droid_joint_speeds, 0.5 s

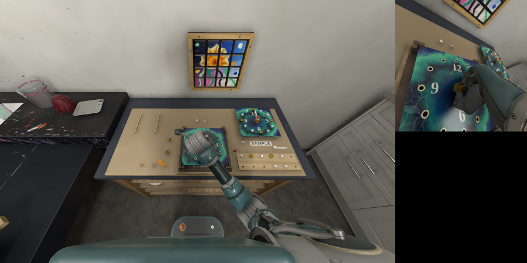R joints 13 7 -37 112 -21 -102 60, 471 -41 854, 1 0 -100, 87 -49 1, 11, tips 19 29 106, 18 65 108, 6 45 63, -10 43 56, -22 42 51. Torso joints 742. Base. Head 0 54. Camera 125 -3 1454, 59 0 -81, 0 -100 0

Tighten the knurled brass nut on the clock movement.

[0.01, -0.07, 0.01, -0.05, -0.09, -0.08, 0.09, 1.00, 0.001, 0.004, -0.002, 0.000, -0.004, -0.004, 0.000, 0.000, 0.000, 0.000, 0.000, 0.000, 0.000, 0.000, 0.000, 0.000, 0.000, 0.000, 0.000, 0.00, 0.00]
